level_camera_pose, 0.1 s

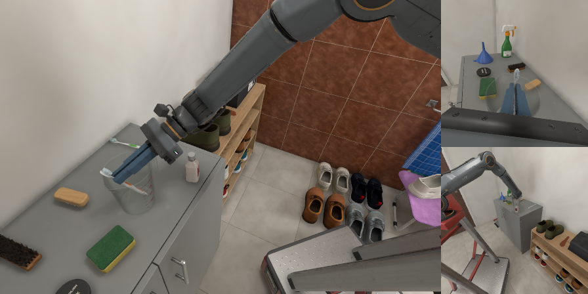R -239 500 389, -73 45 -51, -57 1 82, 5. Camera 1427, 3 70 71, 100 -4 0
R440625347427545449443501582005

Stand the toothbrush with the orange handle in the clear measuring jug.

R440625347427545449443501582029
